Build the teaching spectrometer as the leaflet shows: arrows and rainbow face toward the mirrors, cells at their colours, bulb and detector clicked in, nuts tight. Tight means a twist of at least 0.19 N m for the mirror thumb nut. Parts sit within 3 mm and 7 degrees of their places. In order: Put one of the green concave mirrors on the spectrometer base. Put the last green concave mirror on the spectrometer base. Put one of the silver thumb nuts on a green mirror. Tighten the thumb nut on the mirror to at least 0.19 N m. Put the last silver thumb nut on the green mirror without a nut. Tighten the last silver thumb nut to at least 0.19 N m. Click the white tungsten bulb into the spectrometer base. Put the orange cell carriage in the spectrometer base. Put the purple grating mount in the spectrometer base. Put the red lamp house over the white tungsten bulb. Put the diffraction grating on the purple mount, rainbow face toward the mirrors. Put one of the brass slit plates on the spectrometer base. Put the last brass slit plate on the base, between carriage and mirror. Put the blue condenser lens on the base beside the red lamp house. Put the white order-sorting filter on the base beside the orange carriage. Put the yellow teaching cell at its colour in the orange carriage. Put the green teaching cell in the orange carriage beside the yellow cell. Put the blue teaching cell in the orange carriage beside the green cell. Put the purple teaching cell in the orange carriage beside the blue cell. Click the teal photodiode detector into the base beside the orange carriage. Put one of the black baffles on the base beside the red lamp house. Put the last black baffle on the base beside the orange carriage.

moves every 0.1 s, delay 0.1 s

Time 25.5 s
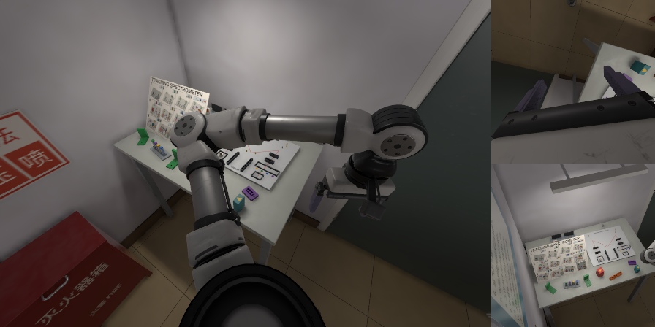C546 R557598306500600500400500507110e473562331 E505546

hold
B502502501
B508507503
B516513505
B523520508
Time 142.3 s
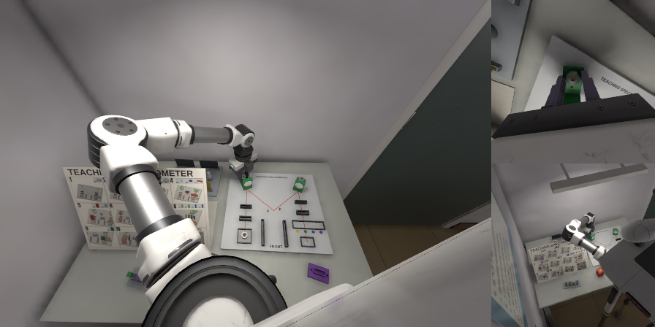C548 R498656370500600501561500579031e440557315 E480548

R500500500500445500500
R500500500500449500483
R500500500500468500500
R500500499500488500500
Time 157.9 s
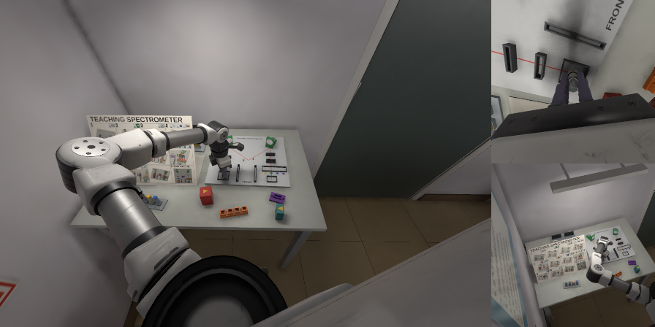C548 R475656375500600500547500412017e428564306 E480548

hold
hold
R500500500500500500512
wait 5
R500496500
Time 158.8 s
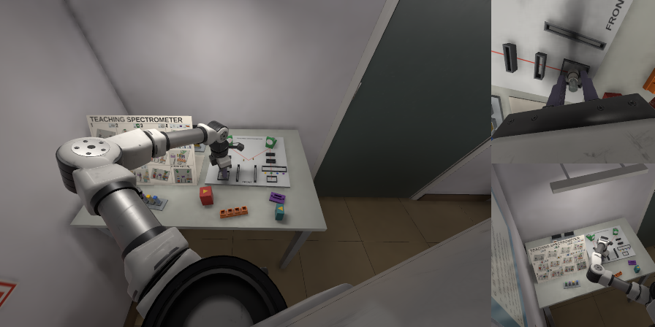C548 R475655375500600500547500412029e428564306 E480548

R500486500
R500476500
R500471499500501500500
R502473493500502500508
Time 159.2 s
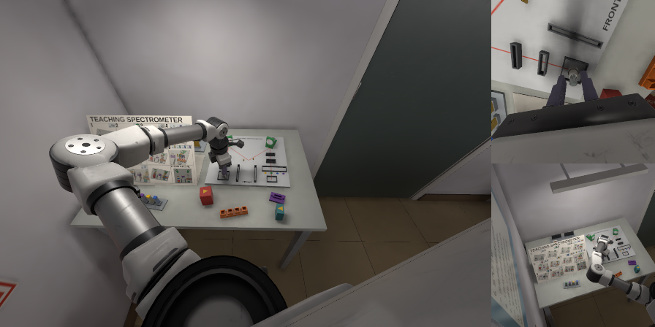C548 R475648375500600500547500412029e428559304 E480548

R506481481500503500500
R510491467500505500500
R515501454500509500500
R517507446499511500500
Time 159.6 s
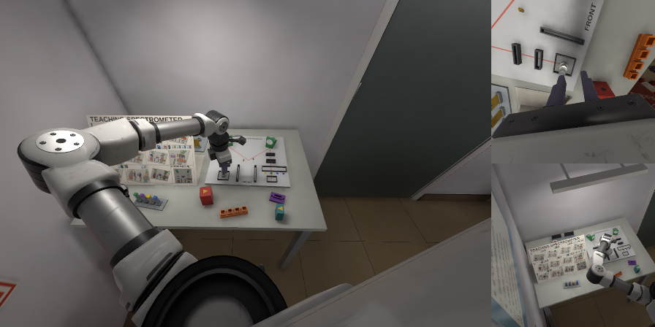C548 R478642365500600501541501409037e425553297 E480548

R518508444499511500500
R518510445499510500500
R517513448500510499500
R514515458500509499500
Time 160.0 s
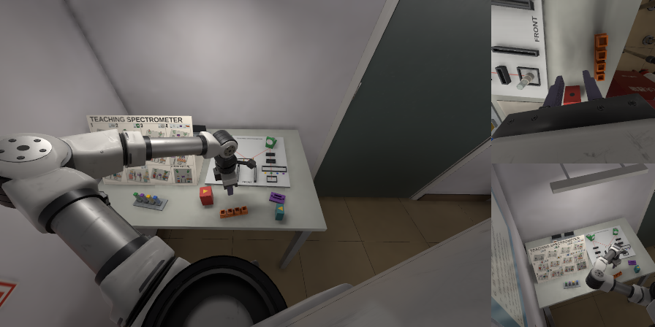C548 R486646341500600500526501403037e421551290 E480548

R508516474499505500500
R504514488
R502509496
hold
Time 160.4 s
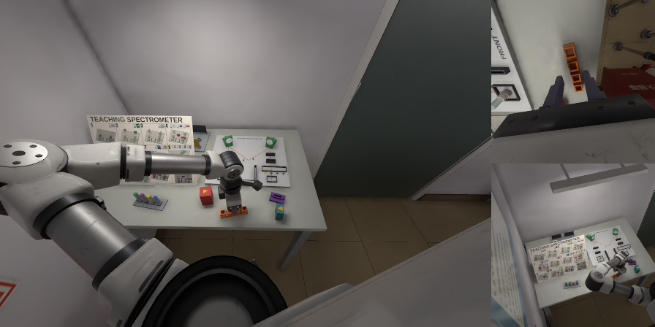C548 R490652331500600500520500402037e421553290 E480548

R500501499
hold
hold
hold
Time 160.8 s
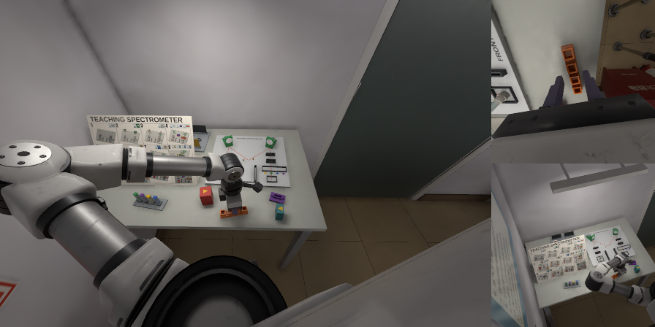C548 R490653331500600500520500402037e420553290 E480548

R498508500
R497515499
R498518499
R499516500500500500473
